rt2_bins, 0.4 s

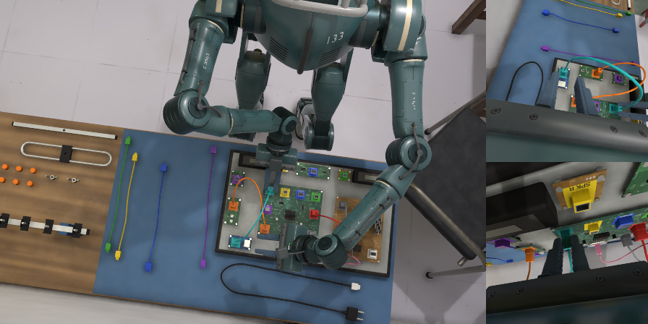R 434 -28 52, 72 -1 -69, 1 100 0, 14. L 606 -37 159, -1 -74 -68, -100 1 0, 26. Base. Camera 666 -87 1420, -21 -2 -98, -14 99 1

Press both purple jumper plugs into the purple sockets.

0 127 128 129 128 128 128 198 128 128 128 128 128 128 195 128 128 128
